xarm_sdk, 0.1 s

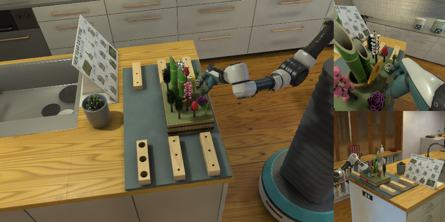R 597 -373 141, 44 -22 -87, -42 -91 1, 21, tips 15 22 124, 15 72 125, 6 43 70, -10 41 61, -22 40 55. Base. Camera 1195 384 1054, -32 -59 -74, -85 53 -6
arm.set_servo_cartesian([597.1, -373.0, 140.7, 179.2, -29.3, -24.6])
arm.set_gripper_position(183)
arm.move_thumb(14.6, 21.6, 124.2)
arm.move_index(15.1, 72.0, 125.1)
arm.move_middle(6.4, 42.6, 70.4)
arm.move_ring(-10.3, 41.3, 61.0)
arm.move_little(-22.0, 40.3, 55.0)
base.move(0.0, 0.0, 0.0)

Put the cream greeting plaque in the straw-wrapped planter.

arm.set_gripper_position(192)
arm.move_thumb(14.7, 21.3, 124.2)
arm.move_index(15.1, 72.1, 125.1)
arm.move_middle(6.4, 43.7, 73.7)
arm.move_ring(-10.4, 40.8, 62.5)
arm.move_little(-20.7, 39.3, 58.6)
base.move(0.0, -0.2, 0.0)
